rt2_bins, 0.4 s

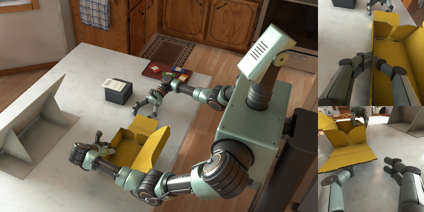R 569 -253 947, 24 90 -36, 97 -26 0, 60, tips 0 -39 146, 12 38 147, -12 38 147. L 593 13 970, -5 -77 -63, -100 -1 9, 0, tips 0 10 144, 12 -4 145, -12 -5 146. Base. Camera 58 787 2073, 27 -69 -67, -91 -41 4

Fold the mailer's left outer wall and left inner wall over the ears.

0 125 137 146 153 174 114 134 128 128 128 128 128 128 128 128 128 128 127 125 134 128 128 255 128 128 128 128 128 128 128 128 128 128 128 128
